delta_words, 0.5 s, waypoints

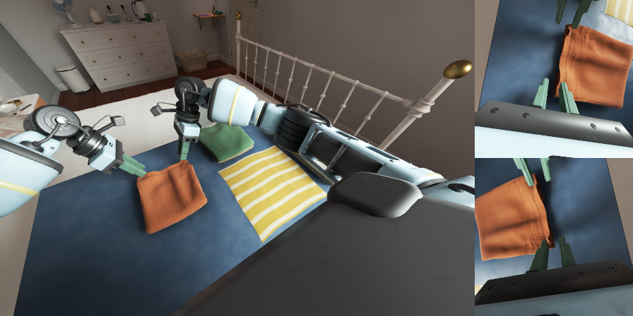R -188 394 365, -29 90 -34, -51 15 85, 22. L -301 392 296, 43 90 10, 52 -16 -84, 22. Base. Head -31 49. Camera 1233, 0 75 66, 100 0 0

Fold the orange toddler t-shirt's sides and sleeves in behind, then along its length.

R right 11 up 52 near 5 tipaway 3 tipleft 1 L left 3 up 51 near 12 tipaway 3 tipleft 2 E501500
